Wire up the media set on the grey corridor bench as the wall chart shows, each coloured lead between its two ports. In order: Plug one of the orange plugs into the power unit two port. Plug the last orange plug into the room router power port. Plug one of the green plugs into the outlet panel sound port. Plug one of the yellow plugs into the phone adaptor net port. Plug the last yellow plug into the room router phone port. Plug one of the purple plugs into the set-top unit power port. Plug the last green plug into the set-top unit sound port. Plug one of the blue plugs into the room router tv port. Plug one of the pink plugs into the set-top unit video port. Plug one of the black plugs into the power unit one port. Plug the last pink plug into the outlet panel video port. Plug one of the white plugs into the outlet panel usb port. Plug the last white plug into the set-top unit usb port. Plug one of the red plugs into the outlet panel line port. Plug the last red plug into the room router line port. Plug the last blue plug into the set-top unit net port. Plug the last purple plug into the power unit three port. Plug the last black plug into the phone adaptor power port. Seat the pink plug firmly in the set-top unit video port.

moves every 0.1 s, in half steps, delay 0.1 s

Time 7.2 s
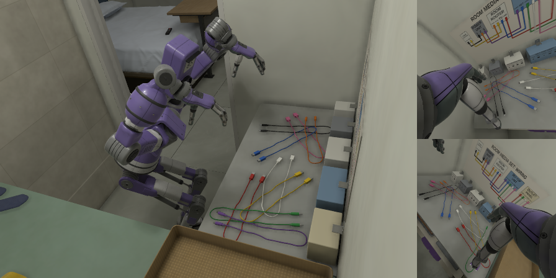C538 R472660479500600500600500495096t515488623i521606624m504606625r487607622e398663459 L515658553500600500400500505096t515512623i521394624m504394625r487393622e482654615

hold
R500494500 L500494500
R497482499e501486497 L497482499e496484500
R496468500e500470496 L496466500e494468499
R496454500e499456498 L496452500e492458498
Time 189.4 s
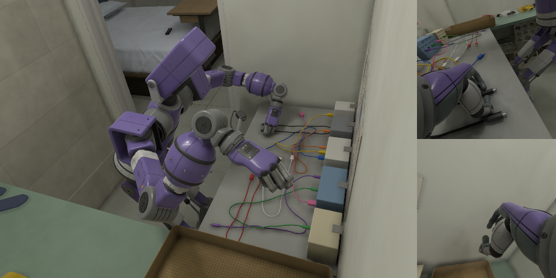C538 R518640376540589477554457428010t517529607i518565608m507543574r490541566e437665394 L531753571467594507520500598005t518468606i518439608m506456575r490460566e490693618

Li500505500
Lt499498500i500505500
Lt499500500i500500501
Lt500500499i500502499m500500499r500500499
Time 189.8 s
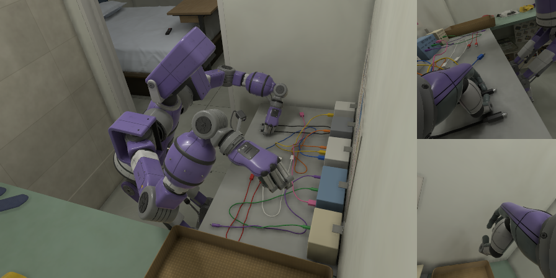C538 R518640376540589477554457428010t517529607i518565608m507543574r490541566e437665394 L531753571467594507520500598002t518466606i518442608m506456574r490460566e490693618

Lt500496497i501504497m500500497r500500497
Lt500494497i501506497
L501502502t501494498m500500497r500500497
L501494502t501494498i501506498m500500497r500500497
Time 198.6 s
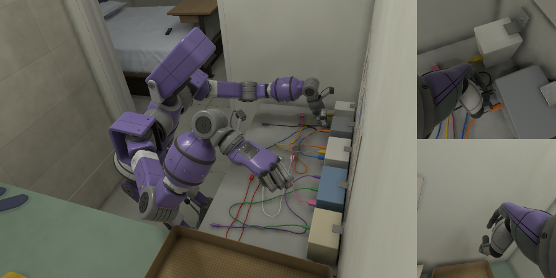C538 R518640376540589477554457428010t517529607i518565608m507543574r490541566e437666394 L600742551511579439468445423000t518465606i519444608m506455563r490457556e515699584

L508498494
L509494492t503482490i501518487
L509498492r500500499
L511498491i504517488
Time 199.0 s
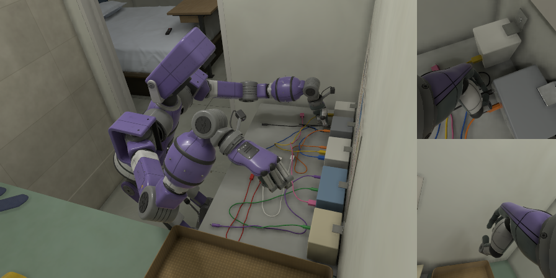C538 R518640376540589477554457428010t517529607i518565608m507543574r490541566e437666394 L601742550511579439468445423000t517464606i518444608m506455563r490457557e516699583

L511498491
L513496490
L515496489
L516496487497502499500
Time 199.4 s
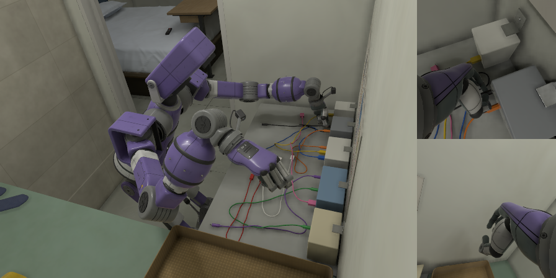C538 R518640376540589477554457428010t517529607i518565608m507543574r490541566e437666394 L602742550511579440468445423000t516464606i518443608m506455563r490457556e516699582

hold
hold
hold
L503498497
L499500503
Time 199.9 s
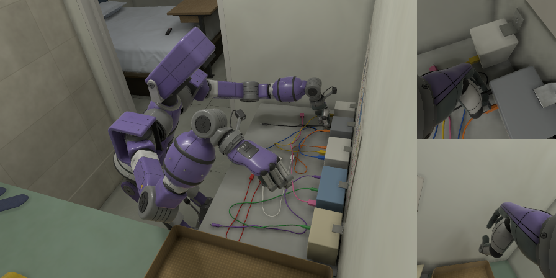C538 R518640376540589477554457428010t517529607i518565608m507543574r490541566e437666394 L602742550511579439468445423000t516464606i518443608m506455563r490457556e517698581

L497500503
L496500502
L498500501t505485492i504516489
L502500499t503490495i502511493
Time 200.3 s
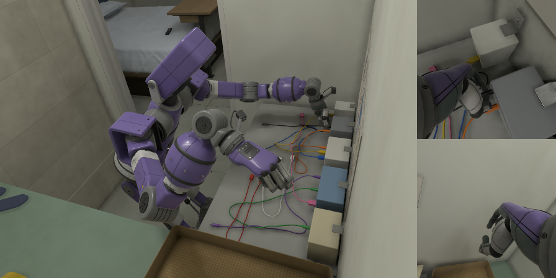C538 R518640376540589477554457428010t517529607i518565608m507543574r490541566e437666394 L602742550511578439467445424000t517464606i518444608m506455563r490457556e516699582

Lt501497498i501504498
Lt499500500i500499500
Lt500501500
Lt500502500i500498500
Lt500503501i499497500
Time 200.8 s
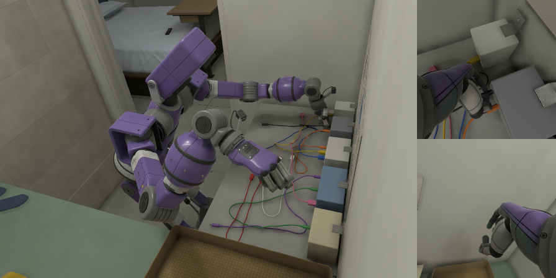C538 R518640376540589477554457428010t517529607i518565608m507543574r490541566e437666394 L602742550511578439467445423002t517466606i518442609m506455563r490457556e516699582

Lt500506500i499493500m500500502r500501502
Lt500507501i499493499m500501506r500501505
Lt500504499m500500506r500501505
Lt501500500m500500506r500501506
